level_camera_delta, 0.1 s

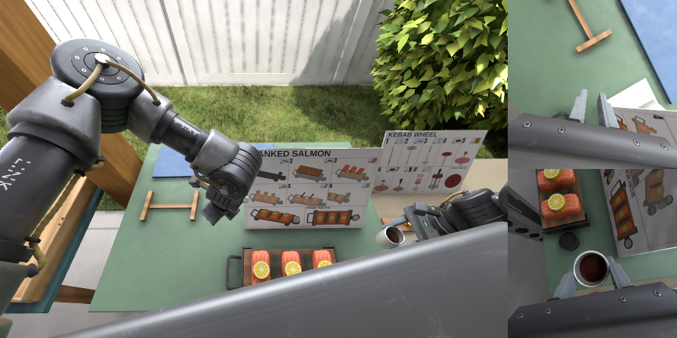R 397 601 182, -47 88 -2, -4 0 100, 51. L -101 580 254, -22 96 19, 66 0 75, 21. Base. Camera 728, 0 82 58, 100 0 0

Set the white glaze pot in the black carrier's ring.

R468507456500499500495 L500500500 B500500500
